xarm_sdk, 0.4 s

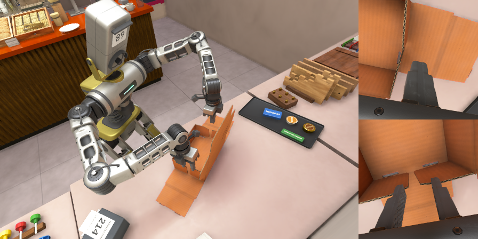R 468 -132 88, 11 1 -99, 99 -3 11, 37. L 471 133 113, 1 0 -100, 2 100 0, 0. Base. Camera 717 -488 829, -41 56 -72, 87 48 -12
right.set_servo_cartesian([468.0, -131.7, 87.8, 173.6, -0.9, 88.3])
right.set_gripper_position(283)
left.set_servo_cartesian([470.9, 133.1, 112.9, -180.0, 0.3, 178.7])
left.set_gripper_position(0)
base.move(0.0, 0.0, 0.0)

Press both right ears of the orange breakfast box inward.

right.set_servo_cartesian([466.7, -132.8, 71.0, 175.1, -0.4, 88.4])
right.set_gripper_position(295)
left.set_servo_cartesian([474.0, 223.4, 64.1, -180.2, 0.0, 178.7])
